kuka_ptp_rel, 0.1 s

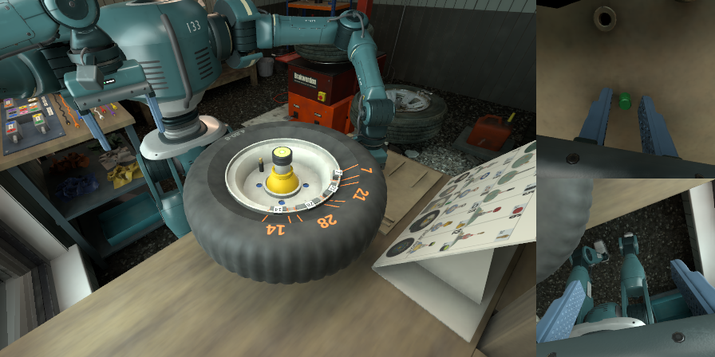R joints 106 49 -77 134 -64 100 -91, 282 -158 290, 0 0 -100, -1 -100 0, 90. L joints 88 59 -112 93 -93 67 98, 459 347 28, 0 0 -100, -89 45 0, 28. Torso joints 437. Base. Camera 780 -166 526, -64 39 -66, 56 83 -6

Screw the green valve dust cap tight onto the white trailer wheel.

L: PTP_REL {A1 -0.07, A2 -0.05, A3 -0.01, A4 -0.09, A5 0.03, A6 -0.06, A7 -0.54}
L: GRIP(9.4)
